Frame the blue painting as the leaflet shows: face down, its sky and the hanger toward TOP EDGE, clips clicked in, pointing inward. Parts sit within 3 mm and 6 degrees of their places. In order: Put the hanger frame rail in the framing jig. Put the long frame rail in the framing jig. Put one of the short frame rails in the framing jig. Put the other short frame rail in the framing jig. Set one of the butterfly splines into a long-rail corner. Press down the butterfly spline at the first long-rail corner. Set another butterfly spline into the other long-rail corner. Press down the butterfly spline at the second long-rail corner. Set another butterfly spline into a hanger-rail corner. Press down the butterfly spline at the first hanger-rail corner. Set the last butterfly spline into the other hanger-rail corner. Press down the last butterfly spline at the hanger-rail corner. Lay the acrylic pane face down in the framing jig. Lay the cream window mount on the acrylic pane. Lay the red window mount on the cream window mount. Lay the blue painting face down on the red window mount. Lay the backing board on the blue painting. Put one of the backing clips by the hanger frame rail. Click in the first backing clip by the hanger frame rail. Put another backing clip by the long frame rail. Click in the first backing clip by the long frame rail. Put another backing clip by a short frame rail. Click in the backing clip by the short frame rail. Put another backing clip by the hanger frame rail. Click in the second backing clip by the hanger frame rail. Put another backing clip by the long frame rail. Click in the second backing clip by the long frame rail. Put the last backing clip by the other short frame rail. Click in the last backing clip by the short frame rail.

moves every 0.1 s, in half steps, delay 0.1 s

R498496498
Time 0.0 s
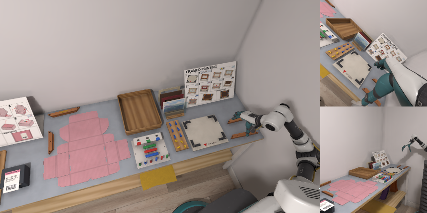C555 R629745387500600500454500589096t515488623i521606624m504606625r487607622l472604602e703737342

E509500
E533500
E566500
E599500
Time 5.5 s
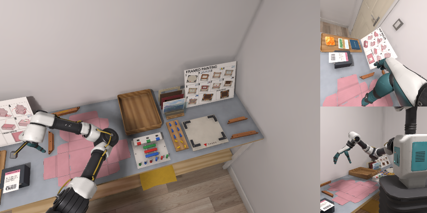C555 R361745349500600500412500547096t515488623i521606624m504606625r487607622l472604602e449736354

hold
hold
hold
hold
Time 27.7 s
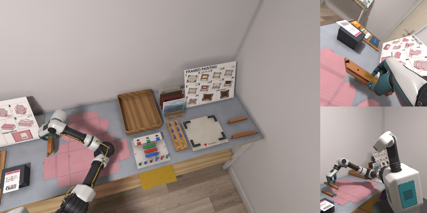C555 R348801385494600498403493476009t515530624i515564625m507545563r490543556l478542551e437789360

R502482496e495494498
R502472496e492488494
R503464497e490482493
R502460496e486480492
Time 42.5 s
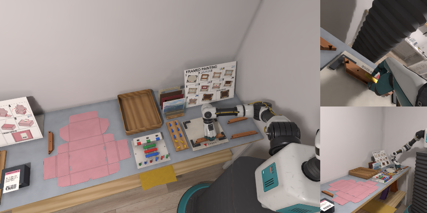C555 R605817403503600497528496404010t515529624i515563625m507545563r490543556l478542551e661736406

R496502496500500503500
R497502497499500507500
R500502497t501517495i502485495
R501500499
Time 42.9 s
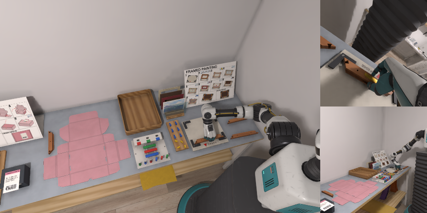C555 R605818403502600497528496404010t516529624i516562625m507545563r490543556l478542551e661737405

R501500496
hold
hold
hold
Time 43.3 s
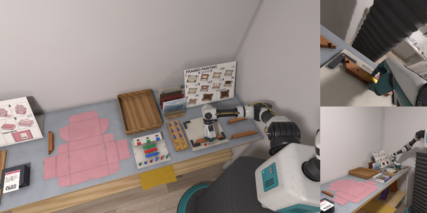C555 R605818403501600497528497404010t515529624i515562625m507545563r490543556l478542551e662736406

R499496499
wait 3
R499498499t501510497i501491497
Rt500502500i500498500
Rt500498500i500502500
Rt500496500i500504500
Rt500493500i500507500m500500502r500499501l500499501
Rt500493500i500508500m500499506r500499502
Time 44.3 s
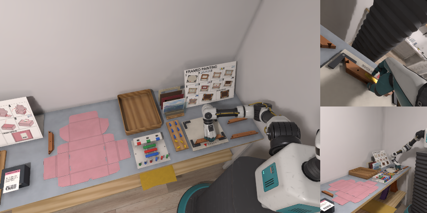C555 R605818403501600497528496404014t515526624i515566625m507545563r490543556l478542551e662736406

Rt500496500i500505500m500498507r500498506l501498505
Ri500502500m500499507r500499504l501499504
R500496497m500500506r500497504l501499506
Rr500498503
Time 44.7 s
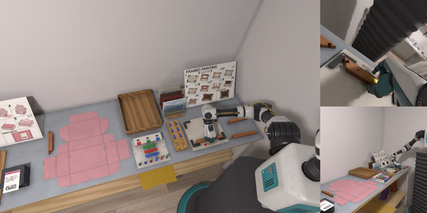C555 R605818403501600497528496404022t515521624i515572625m507543570r490541561l479540555e662736406

R500494497503502503500r500499503l500499504
R503492497508506510500r500500502l500500502
R503488497511510515500r500500502l500500501
R501486496511510515500r500501502
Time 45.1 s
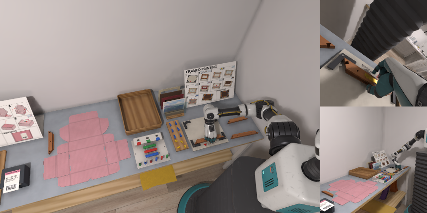C555 R605817403496600500525501403022t515521624i515572625m507544573r490539564l478539559e664733408

R501482496509508514500
R500474497509508514500m499500501
R500468500508506512500
R493466505505500507500
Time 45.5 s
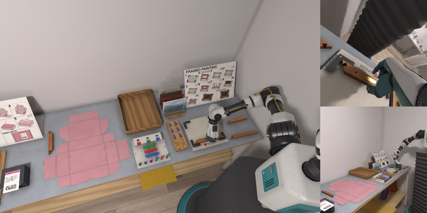C555 R605813403486599508518511402022t515521624i515572625m506544574r490540566l478539559e666716417

R474466522501490499500
R458466540500480489500
R455468549499474486500
R455470549499474486500
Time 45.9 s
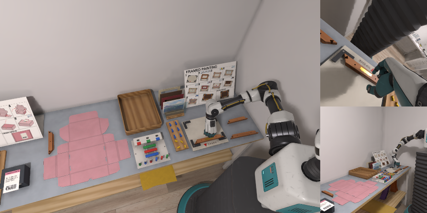C555 R601807408487599509525512404022t515521624i515572625m506544574r490540566l478539559e661709421

R459474541499478486500
R469482528501482487500
R479488516501488490500
hold
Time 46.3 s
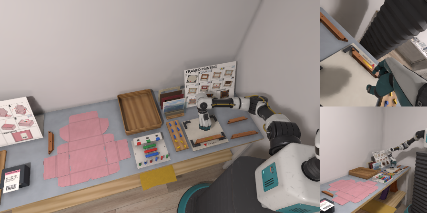C555 R592802417496600506543507410022t515521624i515572625m506544574r490540566l478539559e654730413

hold
R501498499
hold
B500501497
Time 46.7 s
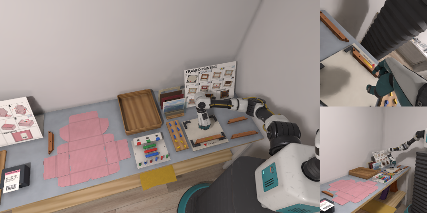C555 R592801418497600506544507410022t515521624i515572625m506544574r490540566l478539559e651733411

B502504487
B504507473
B506511460
B508515449
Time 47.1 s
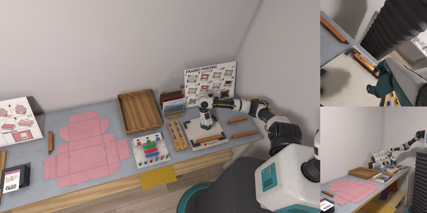C555 R597802419497600506539507408022t515521624i515572625m506544574r490540566l478539559e655733409

B510517440
B511519432
B511520428
B512521426
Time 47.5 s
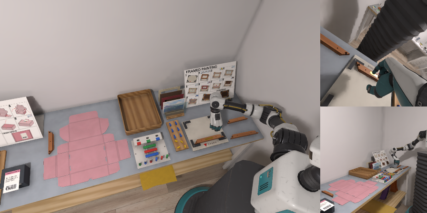C555 R612801417498600507524507403022t515521624i515572625m506544574r490540566l478539559e669733398

B512520428
B511519434
B510517440
B508514450
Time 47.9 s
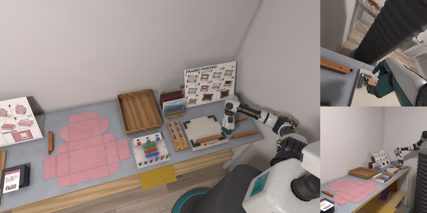C555 R633801411500600507500507400022t515521624i515572625m506544574r490540566l478539559e682733381

B506511461
B504507474
B501503488
hold
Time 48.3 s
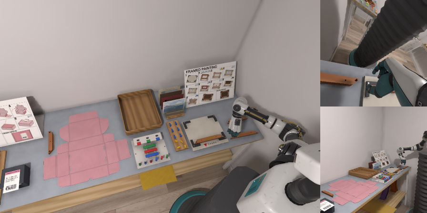C555 R642801407501600507489507401022t515521624i515572625m506544574r490540566l478539559e688733370

hold
hold
hold
hold
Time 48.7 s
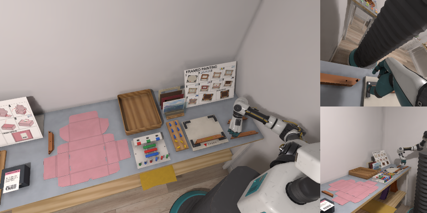C555 R643802407501600507489507401022t515521624i515572625m506544574r490540566l478539559e689733369

Rt500498500i500504501m500500502
Rt500489502i501513502m500501516
Rt500477501i503521502m499519539
Rt500474500i507527499m500551547
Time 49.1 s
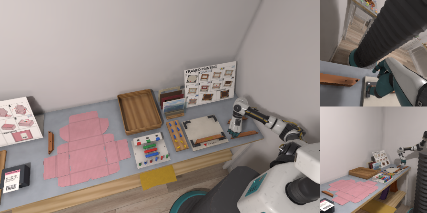C555 R642801407501600507489507401032t515515626i516580627m506543583r490540566l478539559e689733369

Rt500477497i506519498m501556535
Ri505512497m502539514
Rm501522500
hold
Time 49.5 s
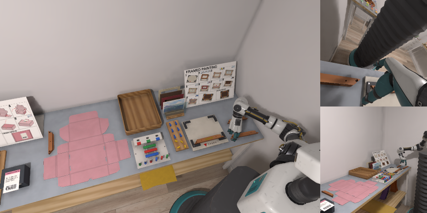C555 R642802407501600507489507401095t515490624i522603625m506596627r490540566l478539559e689733369

Rm500507499
hold
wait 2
R506500501500498500500t500502501i501499501m500499500
R541510511500482500500t500516501i501485501m500488500
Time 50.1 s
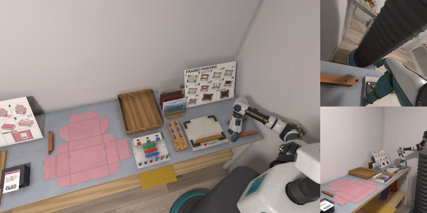C555 R642801407501600507489507401096t515488623i523606624m506607625r490540566l478539559e689733369

R579522522500466500500t500511501
R597530527500460500500t500513501m500488500
R595530527500460500500i500491499m500488500
R568530518500470498500i500488500m500488500
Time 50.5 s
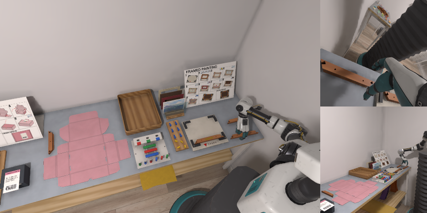C555 R660807412499600506513507401075t515502627i524590625m506594625r490540566l478539559e690732369

R539530511502482498500t500501498i500487500m500488500
R514522502t500506499i500493500m500488500
R502512500t500509499i500495500m500495500
R498506498t500510500i500497500m500495500
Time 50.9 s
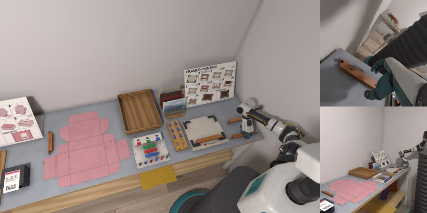C555 R667813415498600507525507403056t515507625i524578625m506578625r490540566l478539559e689735367

Rt500505500i499500500m500499500
R498498498t500503500i499497500m500495499
Rt500503500i500499500m500498500
Rt500505500
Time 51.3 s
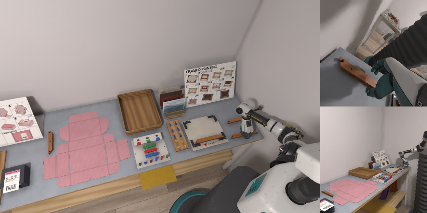C555 R667814415498600507525507403047t515514624i523576625m506576625r490540566l478539559e688736367

Rt500505500i500498500m500498500
R498500498t500503500i500500501m500501500
R496514497i500501500m500501500
R492526497498500500500i500501500m500501500
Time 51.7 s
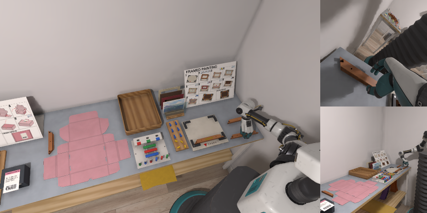C555 R667815415498600507525507403039t515519624i524573626m506573625r490540566l478539559e688737367

R494526497
R496520497
R498510498
hold
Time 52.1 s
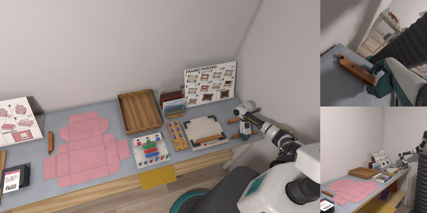C555 R667821414498600506525506403040t515519624i524574626m506574625r490540566l478539559e682742366

hold
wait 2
R498498498502500500500t500506500i500494500m500494500
Rt500512500i500488500m500488500
Rt500512500i500487500m500488500
